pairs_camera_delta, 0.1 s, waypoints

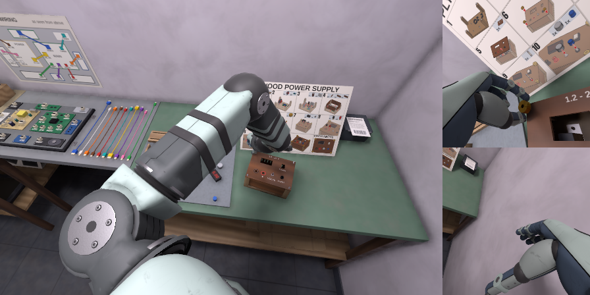R 520 277 55, 0 62 79, 69 -57 45, 81, tips 13 -10 103, 18 89 104, 3 90 105, -11 90 102. L 136 8 842, -2 59 81, 17 80 -58, 2, tips 2 -29 104, 25 -48 106, 6 -38 59, -9 -35 52. Base. Head 43 52. Camera 764, 0 -62 -79

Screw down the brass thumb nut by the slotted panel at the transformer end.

R: position x=+0 y=+0 z=+0 rotation rx=+0.0 ry=+0.1 rz=+0.0 | L: position x=+0 y=+0 z=+0 rotation rx=-0.5 ry=-0.2 rz=-0.5 grip=+6 thumb thumb_x=+3 thumb_y=+6 thumb_z=+0 index index_x=-3 index_y=-5 index_z=+0 middle middle_x=+0 middle_y=+0 middle_z=-1 ring ring_x=+0 ring_y=+0 ring_z=-1 | base forward=+0 left=+0 turn_left=+0.0 | head pan=-0.6 tilt=+0.0
